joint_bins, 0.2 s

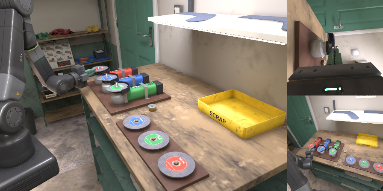R joints -33 38 121 23 -70 82, 551 147 106, 98 20 0, 0 0 100, 2. Torso joints 360. Base. Camera -54 -884 474, 62 67 -42, 71 -70 -7

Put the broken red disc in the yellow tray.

129 112 126 132 143 119 0 128 128 128 128
